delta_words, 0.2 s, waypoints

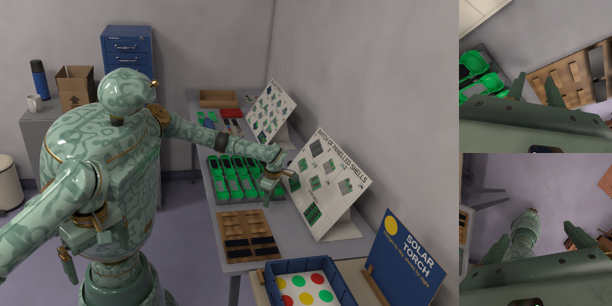R -246 578 502, 1 100 0, -64 1 -77, 110. L 199 816 1033, 1 100 1, -48 1 -88, 40. Base. Camera 895, 3 51 86, 100 -6 0

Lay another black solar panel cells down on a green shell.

R right 0 tipaway 0 L left 14 up 1 near 62 ccw 16 B500500500
